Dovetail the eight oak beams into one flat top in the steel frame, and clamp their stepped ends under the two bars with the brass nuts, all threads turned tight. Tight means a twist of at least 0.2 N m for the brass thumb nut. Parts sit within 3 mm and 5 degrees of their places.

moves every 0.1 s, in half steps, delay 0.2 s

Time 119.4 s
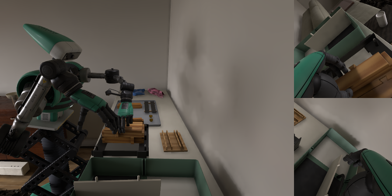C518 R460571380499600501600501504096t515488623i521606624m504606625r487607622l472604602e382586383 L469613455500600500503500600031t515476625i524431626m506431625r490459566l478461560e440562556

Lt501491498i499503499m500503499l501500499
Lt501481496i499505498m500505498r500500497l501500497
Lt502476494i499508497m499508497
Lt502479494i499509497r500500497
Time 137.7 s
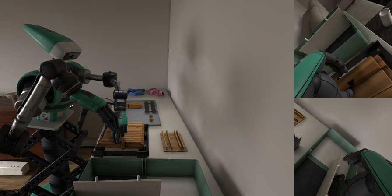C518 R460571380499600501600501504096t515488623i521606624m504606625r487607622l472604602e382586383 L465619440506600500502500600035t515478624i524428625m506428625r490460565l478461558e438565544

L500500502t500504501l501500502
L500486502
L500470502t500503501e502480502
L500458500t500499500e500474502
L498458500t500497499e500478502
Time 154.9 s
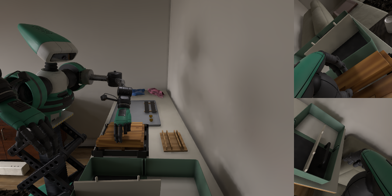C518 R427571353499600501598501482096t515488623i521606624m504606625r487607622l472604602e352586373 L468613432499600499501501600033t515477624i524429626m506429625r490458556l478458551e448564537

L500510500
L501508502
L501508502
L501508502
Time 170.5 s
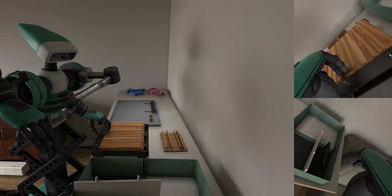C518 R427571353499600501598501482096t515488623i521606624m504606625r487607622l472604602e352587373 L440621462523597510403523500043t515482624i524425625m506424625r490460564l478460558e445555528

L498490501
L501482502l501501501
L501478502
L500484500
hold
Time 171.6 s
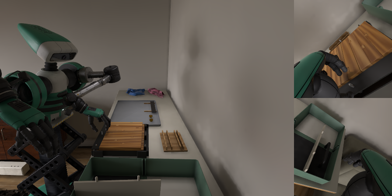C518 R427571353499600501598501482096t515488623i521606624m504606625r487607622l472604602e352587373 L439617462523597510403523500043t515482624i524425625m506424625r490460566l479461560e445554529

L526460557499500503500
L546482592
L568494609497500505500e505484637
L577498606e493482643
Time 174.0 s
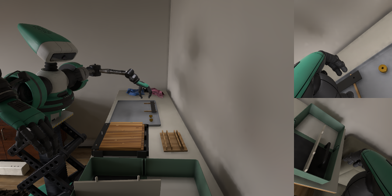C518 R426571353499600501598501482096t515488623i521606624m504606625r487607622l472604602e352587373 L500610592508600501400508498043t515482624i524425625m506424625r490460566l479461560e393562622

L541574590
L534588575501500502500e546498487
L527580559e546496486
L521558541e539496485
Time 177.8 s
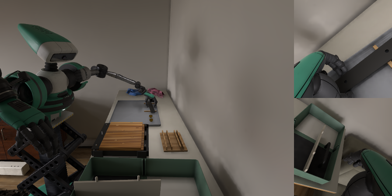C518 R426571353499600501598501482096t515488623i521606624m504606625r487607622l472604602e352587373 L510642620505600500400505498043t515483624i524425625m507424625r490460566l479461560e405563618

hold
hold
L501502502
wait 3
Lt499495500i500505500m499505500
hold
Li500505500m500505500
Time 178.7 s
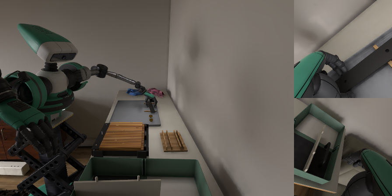C518 R426571353499600501598501482096t515488623i521606624m504606625r487607622l472604602e352587373 L510642620505600500400505498043t516482624i524425625m507424625r490460566l479461560e405563618

Lt500496500i500505500m500505500
Lt500501500i500501500m500505500
Lm500505500
Lt500492499i499504499m500503499l500500499
L498502501t501483496i499508498m500505497r500500497l500500498
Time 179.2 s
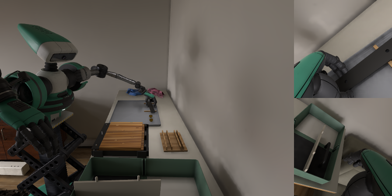C518 R426571353499600501598501482096t515488623i521606624m504606625r487607622l472604602e352587373 L510642621505600500400505498035t515480625i524429626m506431626r490460566l479461560e405563618

Lt502476494i499511497m500508496l501500497
Li499511497m500509496r500500497
Li499512498m499510497r500500497l501499497
Li499512497r500500497
Ll500500498
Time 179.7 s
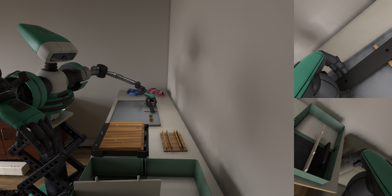C518 R426571353499600501598501482096t515488623i521606624m504606625r487607622l472604602e352587373 L510642621505600500400505498032t515478624i524430625m507431625r490460563l479461557e405563618

Lr500499497l500500498
hold
L500486500r500499497l500499498
L500458500
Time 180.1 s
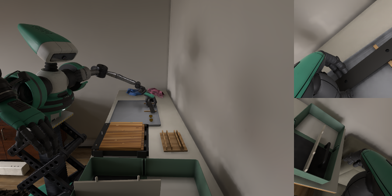C518 R426571353499600501598501482096t515488623i521606624m504606625r487607622l472604602e352587373 L510642621505600500400505498032t515478624i524431625m506432625r490460559l479461554e405563618

L500424485
L498398461r500499499l500499499
L495390437500502500500
L496392420501502502500
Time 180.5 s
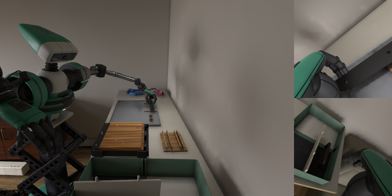C518 R427571353499600501598501482096t515488623i521606624m504606625r487607622l472604602e352587373 L509632619505600500400505498032t515478624i524431625m506431625r490459557l478460552e402562619

L495410405r499499499l500499499
L494432389501500502500
L494458376
L494478370501500502500e536480489
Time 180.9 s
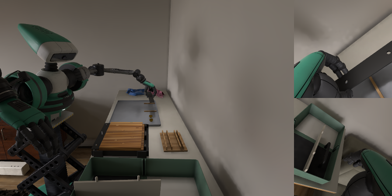C518 R427571353499600501598501482096t515488623i521606624m504606625r487607622l472604602e352587373 L508611598505600501400505498032t515478624i524431625m506431625r490458556l478458551e399560620

L494492368499502504500e547474483
L494494368e553472475
L492498368e557476469
L492498368501500502500e563474461
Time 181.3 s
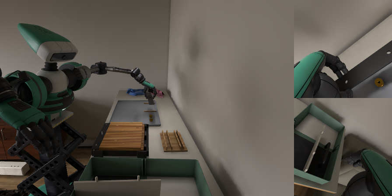C518 R427571353499600501598501482096t515488623i521606624m504606625r487607622l472604602e352586373 L507608574503600501400503499032t515478624i524431625m506431625r489458556l478458551e405557617

L492498368e567470454
L492496368501502502500
L493496370501502502500
L493498370501500502500
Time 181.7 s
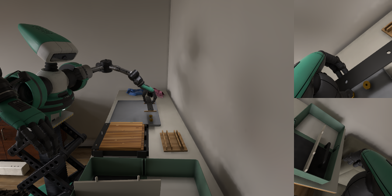C518 R427571353499600501598501482096t515488623i521606624m504606625r487607622l472604602e352587373 L504608543502600502400502499032t515478624i524431625m506431625r489458556l478458551e422550606

L493498370501500502500e568474416
L492496368
L493496370501500502500
L493496370e551492396
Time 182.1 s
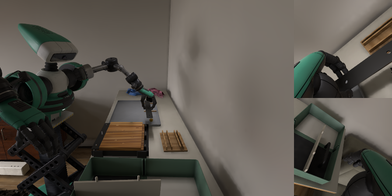C518 R427571353499600501598501482096t515488623i521606624m504606625r487607622l472604602e352587373 L503609515501600503400501499032t515478624i524431625m506431625r489458556l478458551e436545588

L493498370501502502500e542492393
L491504371e534500389
L491514373e527508385
L492524377500500500500e518516383
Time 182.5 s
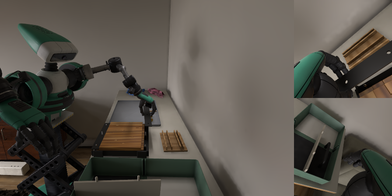C518 R427571353499600501598501482096t515488623i521606624m504606625r487607622l472604602e352587373 L501609491499600504400499500032t515478624i524431625m506431625r489458556l478458551e444544571

L493532393e509524396
L496530415500500500500e502524413
L498520448
L500508479
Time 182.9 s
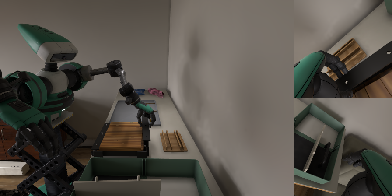C518 R427571353499600501598501482096t515488623i521606624m504606625r487607622l472604602e352587373 L499615466498600504400498500032t515478624i524431625m506431625r489458556l478458551e448547547

hold
hold
hold
hold
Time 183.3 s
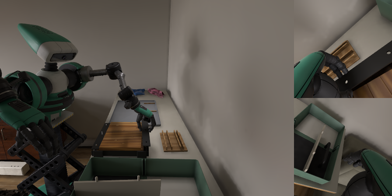C518 R427571353499600501598501482096t515488623i521606624m504606625r487607622l472604602e352587373 L499617461498600504400498500032t515478624i524431625m506431625r489458556l478458551e447550540

hold
L499496503
hold
hold
hold
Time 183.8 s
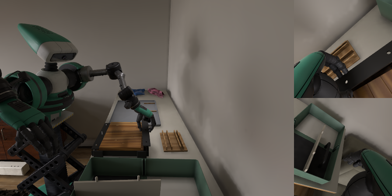C518 R427571353499600501598501482096t515488623i521606624m504606625r487607622l472604602e352587373 L499617462498600504400498500032t515478624i524431625m506431625r489458556l478458551e447550540

L500498500500502500500
L503502501499506503500
L503506503499508503500
L501506504
L499506503
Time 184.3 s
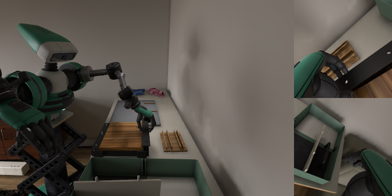C518 R427571353499600501598501482096t515488623i521606624m504606625r487607622l472604602e352587373 L499617462497600504400497502032t515478624i524431625m506431625r489458556l478458551e447550541

L500506500501500504500
L502504499502500508500
L502502499503500510500
L502500499506500511500
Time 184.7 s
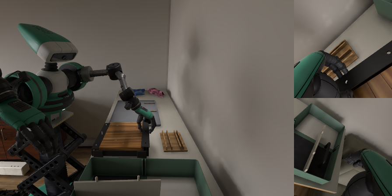C518 R427571353499600501598501482096t515488623i521606624m504606625r487607622l472604602e352587373 L499619462496600504400496504032t515478624i524431625m506431625r489458556l478458551e448551541

L502502499506500511500
L499500498503500510500
L500498500
hold
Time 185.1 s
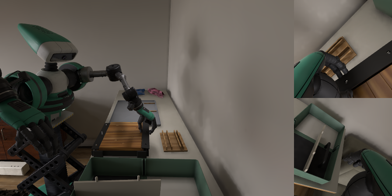C518 R427571353499600501598501482096t515488623i521606624m504606625r487607622l472604602e352587373 L499620462488599507401488504032t515478624i524431625m506432625r489458556l478458551e447553538

hold
hold
L500498500t501489498i499506499m500505498
Lt500501500i500501500m500501500
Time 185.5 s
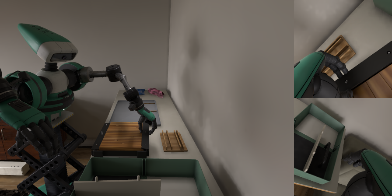C518 R427571353499600501598501482096t515488623i521606624m504606625r487607622l472604602e352587373 L499620462486599508401486504032t515478624i524431625m506431625r489458556l478458551e447553537

Li500499500m500499500
Lt500501500i500498500m500498500
L498498501t500502500i500497500m500497500
Lt500503500i500494500m500494500r500502503l500500503
Lm500495500r500502506l501502505
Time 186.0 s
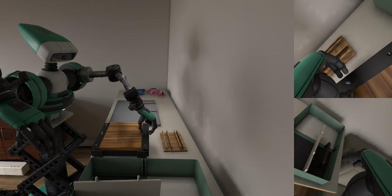C518 R427571353499600501598501482096t515488623i521606624m504606625r487607622l472604602e352587373 L499620462486599508401486504035t515480624i524429625m506429625r489458556l478458551e447553537

Lr501502505l501502506
Ll501501503
Lr500500502l500500502
Lr500500502l500500502
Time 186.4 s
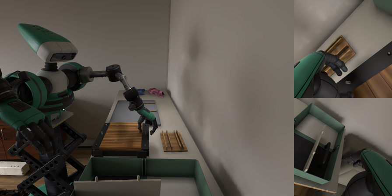C518 R427571353499600501598501482096t515488623i521606624m504606625r487607622l472604602e352587373 L499620462486599508401486504042t515482624i524424625m506425625r490460561l478460556e447553537

hold
Lr500500502
Lr500500502l500501501
L500498500r500500502
L500494500
L500486500l501500501
L498476501
L498478501
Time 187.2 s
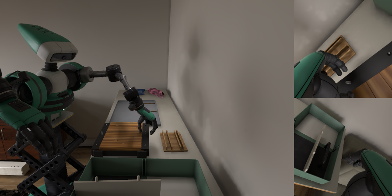C518 R427571353499600501598501482096t515488623i521606624m504606625r487607622l472604602e352587373 L499620462486599508401486504043t515482624i524424625m506425625r490460565l478461559e447553537

hold
hold
L500500500
hold
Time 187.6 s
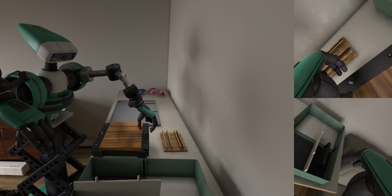C518 R427571353499600501598501482096t515488623i521606624m504606625r487607622l472604602e352587373 L499616462486599508401486504043t515482624i524424625m506425625r490460566l479461560e447552538

L499486504502502499500t500499500m500501500
L499464511500504500500t501494499i499503499m500503499l500500499
L501458537499516498500t500498500i499502500m500502500l500501500e501470550
L503472581497534497500t500496500i499502500m500502500e502476606
L503488615497546497500t501490499i500505500m500505499r500499498l500500498e495488642
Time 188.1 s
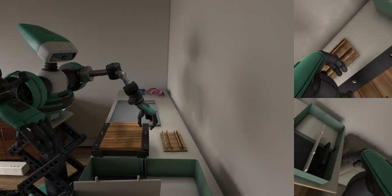C518 R427571352499600501598501482096t515488623i521606624m504606625r487607622l472604602e352587373 L499611465487599509401487509037t515479624i524426625m506427625r490460566l479461559e447548542

L504498627495552497500t500500501i501500500m500501500r500500501l500499500e481504653
L505498628495554497500t500493499i500504500m500504499r500500499l500499499e467512647
L503500629495554497500t499505501i500499501m500498501r500500501l500500501e455518636
L502498627495552497500
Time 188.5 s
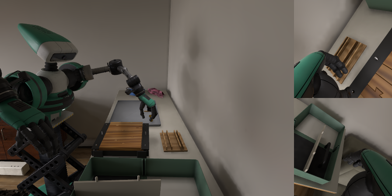C518 R427571353499600501598501482096t515488623i521606624m504606625r487607622l472604602e352587373 L501610487493599509409490539031t516475624i524428625m506429625r490460565l479461559e446547565

L504500627496552499500i500498500
L505500628496554499500
L505502628496554499500
L505504628496552499500
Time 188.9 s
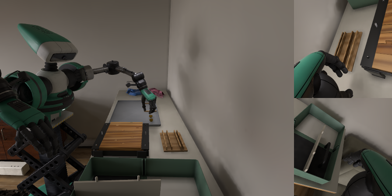C518 R426571353499600501598501482096t515488623i521606624m504606625r487607622l472604602e352587373 L502609513498600508430493571035t515478625i524428626m506428625r490460566l479461559e436552591

L507510628494552502500
L506524624494552502500e478520522
L506544618496550501500e490518509
L506564605496544501500
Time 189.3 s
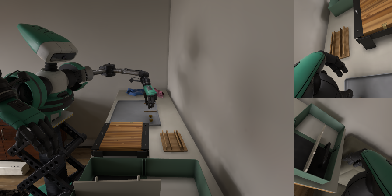C518 R426571353499600501598501482096t515488623i521606624m504606625r487607622l472604602e352587373 L504612543501600503466497594035t515478625i524427625m506428625r490460566l479461559e424560605

L506580591496538501500
L504578572498532501500
L502568554500524500500
L502544533500516500500
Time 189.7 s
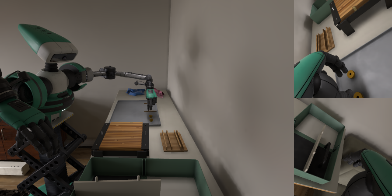C518 R427571353499600501598501482096t515488623i521606624m504606625r487607622l472604602e352587373 L505625561501600500491500600035t515478625i524427625m506428625r490460566l479461559e425564604

L500520515
hold
hold
L509514495
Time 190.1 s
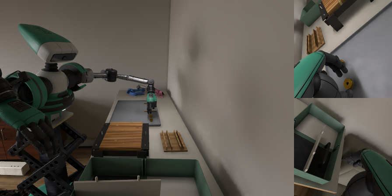C518 R427571353499600501598501482096t515488623i521606624m504606625r487607622l472604602e352587373 L505633567500600499501501600035t515478625i524427625m506428625r490460566l479461559e428569601

L516532491
L512538492
L506534498
L503520501
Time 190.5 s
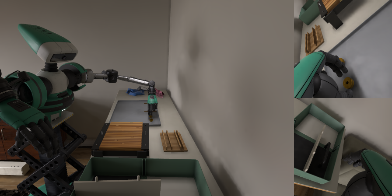C518 R426571353499600501598501482096t515488623i521606624m504606625r487607622l472604602e352587373 L507637566500600500501500600035t515478625i524427625m506428625r490460566l479461559e430570599

L500506500
hold
hold
Lt500496500i500503500m500503500
Lt500494500i500505500m500505500
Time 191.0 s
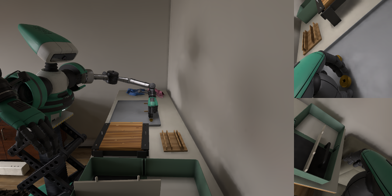C518 R427571353499600501598501482096t515488623i521606624m504606625r487607622l472604602e352587373 L507641566500600500501500600035t515478625i524427625m506428625r490460566l479461559e431572597

Lt500494500i500505500m500505500
Lt500495500i500505500m500505500
Lt500495500i500505500m500505500
Lt500495500i500505500m500505500
Lt500500499i500505500m500500499
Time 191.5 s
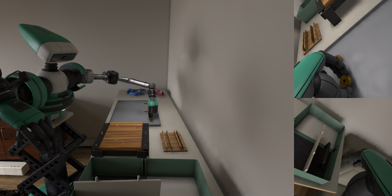C518 R427571353499600501598501482096t515488623i521606624m504606625r487607622l472604602e352587373 L508641566500600500501500600023t515472625i524433625m506433626r490460566l479461559e431572597

Lt500496499i500501500m500502499
Lt501491497i499503499m500504498r500500498l500500498
Li499502499r500500497l501500497
Lt501492498
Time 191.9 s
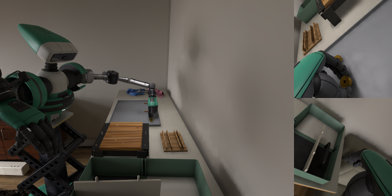C518 R427571353499600501598501482096t515488623i521606624m504606625r487607622l472604602e352587373 L508641566500600500501500600022t515472625i524436626m506435625r490460566l479461559e431572597

Lr500500497l501499497
Lt501494499r500500497
Ll500500498
Lr500499498l500499498
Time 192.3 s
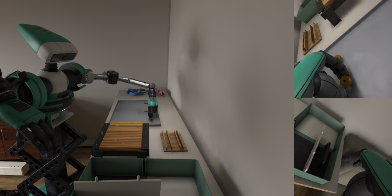C518 R427571353499600501598501482096t515488623i521606624m504606625r487607622l472604602e352587373 L507641566500600500501500600020t515470624i523435626m506435625r490460562l479460556e431572597

L500494500
L499470498e499482504
L498442494t500493498r499499499e495470510
L496414474e493464513
